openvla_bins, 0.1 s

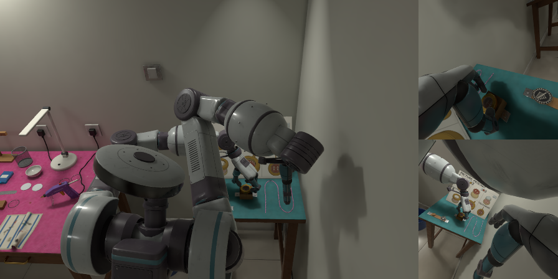R 252 138 1050, 7 79 60, 19 -60 77, 119, tips 21 -14 152, 30 130 154, 6 130 155. L 171 224 1503, 7 79 61, -80 -32 51, 29, tips 26 -25 133, 25 -92 136, 9 -55 85. Base. Camera 1145, -8 -79 -60

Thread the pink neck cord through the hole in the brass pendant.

128 128 128 128 128 128 255 128 128 128 128 128 128 128 128 128 136 130 121 127 118 120 62 128 128 128 128 128 128 128 128 130 128 128 128
